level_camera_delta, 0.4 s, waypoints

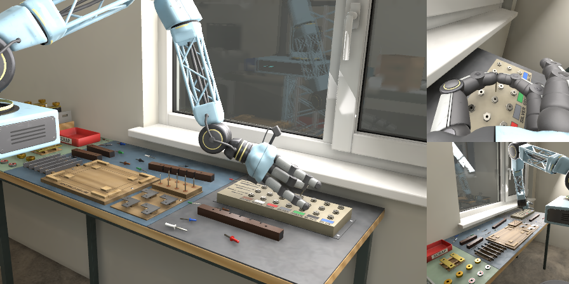R 262 424 1101, 90 37 -24, -21 -11 -97, 0, tips 0 -14 157, 30 95 176, 0 7 160, -30 99 175. Camera 509, 1 27 96, 100 -2 0

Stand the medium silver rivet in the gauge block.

R488510502t500504498i500501500m500493496r500500500
